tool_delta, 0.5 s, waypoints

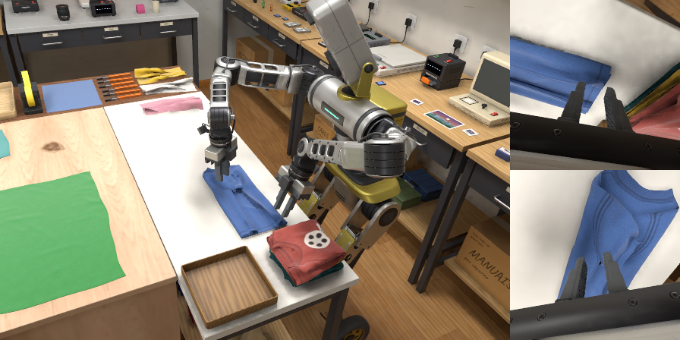R -58 835 1128, 6 100 2, 51 -5 86, 25. L 124 853 993, -32 94 -16, 55 5 -83, 29. Base. Camera 1767, 3 58 81, 100 -5 0

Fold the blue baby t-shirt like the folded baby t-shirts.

R456441501497497442503 L503499505501500511500 B500500500
